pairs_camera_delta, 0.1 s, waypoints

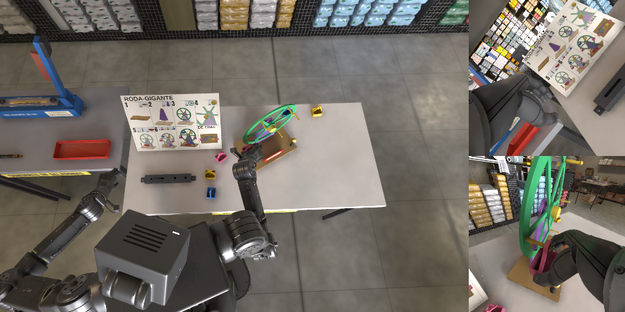R 63 -28 1136, -29 -14 95, 86 -47 19, 47, tips 12 10 105, 20 69 105, 5 69 105, -8 35 47, -18 35 43. L -500 99 1101, -6 -2 100, -19 98 1, 28, tips 13 -19 104, 20 -59 105, 5 -60 105, -8 -34 55, -18 -32 50. Base. Camera 1228, 1 -36 -93

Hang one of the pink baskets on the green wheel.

R: position x=-6 y=-6 z=+8 rotation rx=+0.4 ry=-0.2 rz=-0.3 grip=-14 thumb thumb_x=+1 thumb_y=+12 thumb_z=-1 index index_x=-1 index_y=-7 index_z=+0 middle middle_x=+0 middle_y=-7 middle_z=-1 ring ring_x=+0 ring_y=-1 ring_z=+1 little little_x=+0 little_y=-1 little_z=+1 | L: position x=+1 y=+0 z=+0 rotation rx=+0.0 ry=-0.1 rz=+0.0 grip=-1 thumb thumb_x=+0 thumb_y=+0 thumb_z=+0 index index_x=+0 index_y=+0 index_z=+0 ring ring_x=+0 ring_y=+0 ring_z=-1 little little_x=-1 little_y=+0 little_z=+0 | base forward=+0 left=+0 turn_left=+0.0
